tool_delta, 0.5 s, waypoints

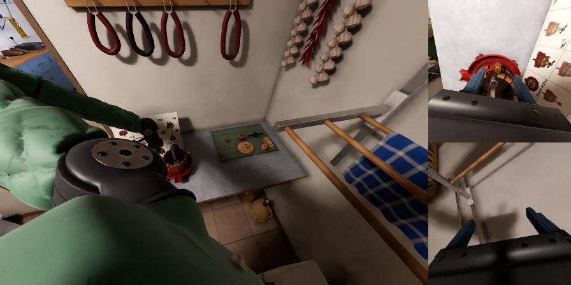R 620 -18 -311, 64 74 18, -1 -23 97, 110. L -321 647 527, -1 100 0, -20 0 98, 61. Base. Head 46 46. Camera 1620, 0 72 70, 100 0 0

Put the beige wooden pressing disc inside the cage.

R500502500 L459553490498507538505 B500500499
